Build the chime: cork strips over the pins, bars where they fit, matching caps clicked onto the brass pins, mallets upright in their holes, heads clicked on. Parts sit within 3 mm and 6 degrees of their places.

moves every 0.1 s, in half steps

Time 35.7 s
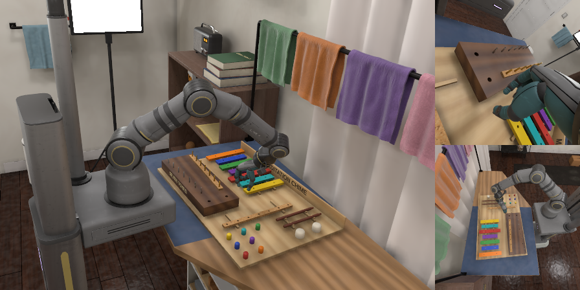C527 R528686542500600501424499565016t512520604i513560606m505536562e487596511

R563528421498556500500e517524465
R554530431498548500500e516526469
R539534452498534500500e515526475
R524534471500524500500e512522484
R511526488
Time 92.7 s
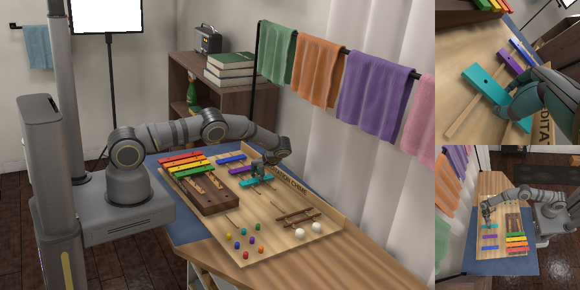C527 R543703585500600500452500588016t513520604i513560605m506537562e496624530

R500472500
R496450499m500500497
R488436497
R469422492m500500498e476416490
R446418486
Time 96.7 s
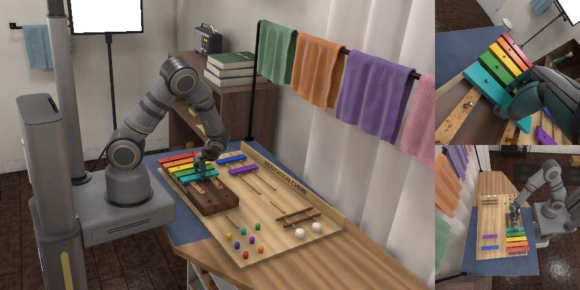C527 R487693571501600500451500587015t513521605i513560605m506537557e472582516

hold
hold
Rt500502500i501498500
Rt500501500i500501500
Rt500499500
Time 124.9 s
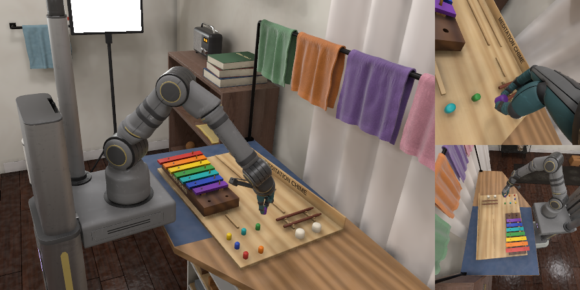C527 R538682509500600500553500585003t513527604i514550605m505537555e471582498

R432462607500460500500m500501498
R430474608502460500500
R427482610502460500500
R427490610501460502500
R429496610500462502500
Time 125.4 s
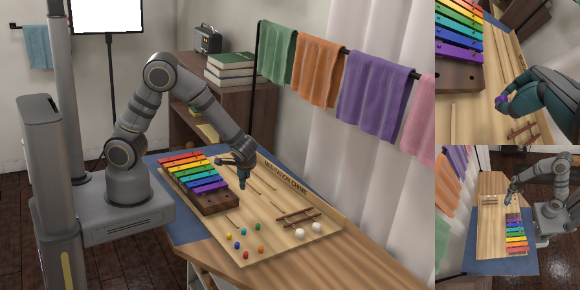C527 R522676533501600500525500597004t513527604i514550605m505538553e461576505

R432504607500464502500
R433512603500468500500
R440520590502472500500
R451528574502478500500
R469534550502484500500
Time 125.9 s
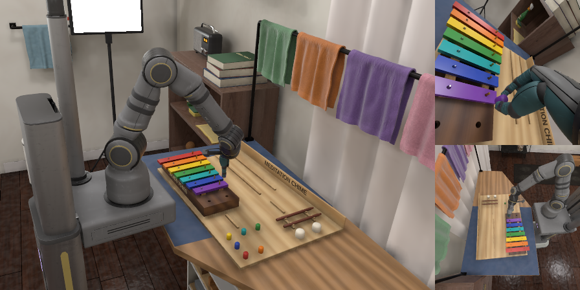C527 R508679554500600500501500600004t513527604i514550605m505538553e460575510

R483534529500490500500
R493524511500494500500
hold
hold
hold
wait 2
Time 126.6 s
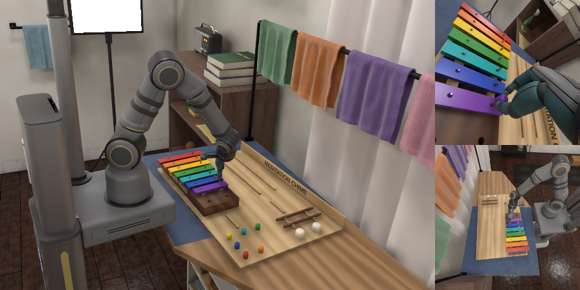C527 R505684558500600500496500600004t513527604i514550605m505538553e464577511

R502500499
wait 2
R502500499
R502504499
R502508499
R502510499
R502510500
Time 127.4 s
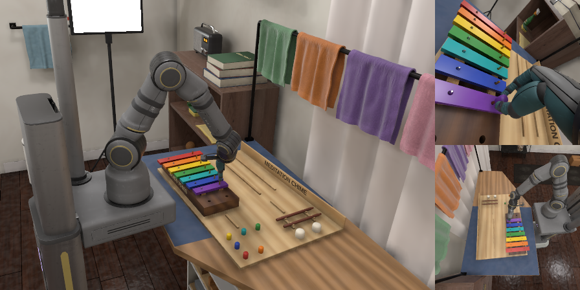C527 R506685557500600500496500600004t513527604i514550605m505538553e465577511

R500508500
R500510500
R500510500
R500512500
R502514499
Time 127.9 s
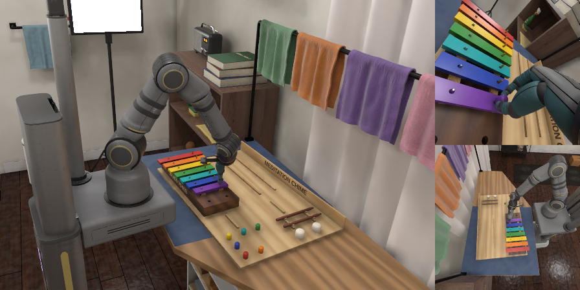C527 R505687558500600500496500600004t513528604i514550605m505538553e467578510

R500512498
R502508499
hold
hold
Rt501507498i500493497
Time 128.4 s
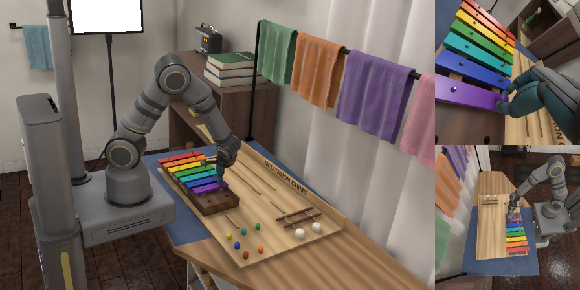C527 R506689558500600500496500600004t513528604i514551605m505538553e468579510

Rt500503499i500497499
Rt500499500i501500500
Ri501501500
Rt499498500i500502500
R500500500t500497500i500502500
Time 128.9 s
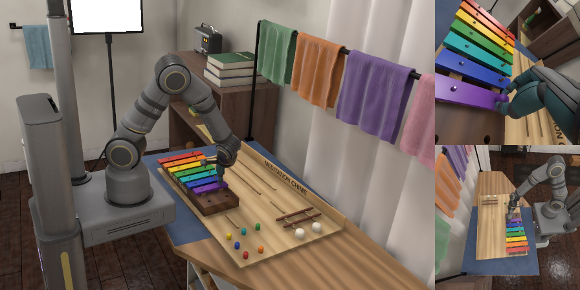C527 R506689557500600500496500600007t513526604i514553605m505538553e468579510

Rt500495500i500505500
Rt500496500i500504500m500499504
Ri499503500m500500505
Rm500500505
Rt499499501i499501500m500500505
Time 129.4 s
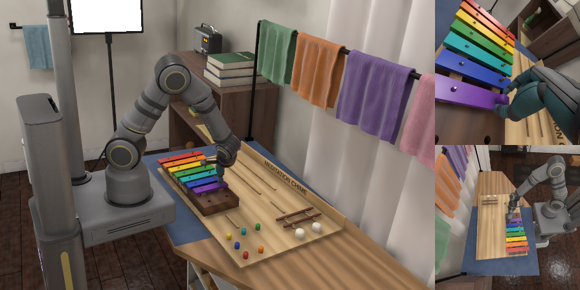C527 R506689558500600500496500600013t513522604i513557605m505537558e468579510

R502486500
R500470498m500499503
R504454484500502500500m500500502
R507448463500506500500
R514456429500512500500
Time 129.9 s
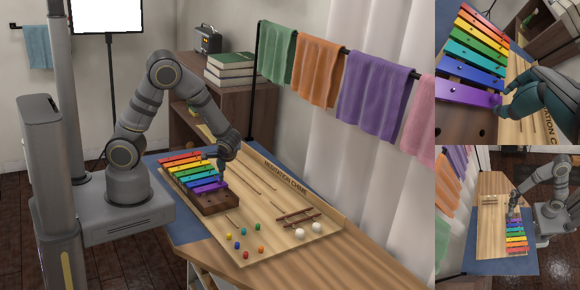C527 R506681554500600500498500600014t512521605i513558605m505537562e462576510

R519470398500518500500
R522486378500522502500
R525496368500524502500
R525504366500526502500
R525508366500528500500
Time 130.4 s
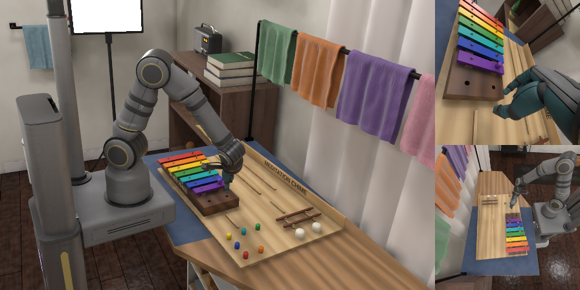C527 R511679527500600501516499599014t512521605i513558605m505537562e458574505

R523514368498528500500
R525520368498528500500
R524530372498526500500
R522538378500524500500
R518546395500520500500
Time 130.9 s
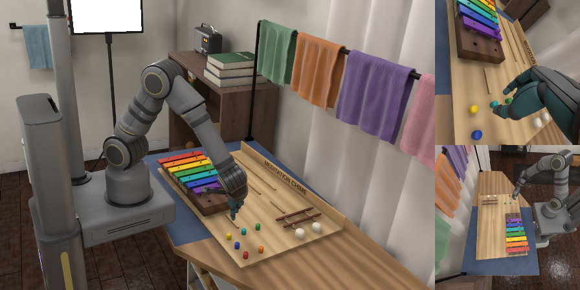C527 R517685498500600501535499594014t512521605i513558605m505537562e463578496

R515554415498518500500
R511554447498512500500
R507548471498508500500
R503532488
R500516498
